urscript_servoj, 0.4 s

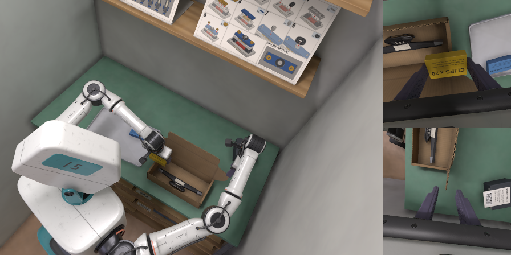R joints 98 28 -76 47 -92 107 -85, 602 -280 1063, -2 8 -100, 97 25 0, 41. L joints 105 13 -105 100 -92 79 -79, 462 22 944, 24 7 -97, -26 97 1, 87. Torso joints 364. Base. Camera -1 -392 2179, 47 29 -83, 68 -72 14
servoj([1.7077, 0.4942, -1.3218, 0.8129, -1.6099, 1.8755, -1.4801]) # right
rq_move(173) # right
servoj([1.8249, 0.2283, -1.8304, 1.7442, -1.6100, 1.3853, -1.3715]) # left
rq_move(81) # left
set_torso([0.364])
set_base([0.000, 0.000, 0.0000])

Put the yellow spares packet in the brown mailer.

servoj([1.7666, 0.0083, -1.8130, 1.4435, -1.6056, 1.3844, -1.4467]) # left
rq_move(101) # left
set_base([0.000, 0.000, -0.0002])
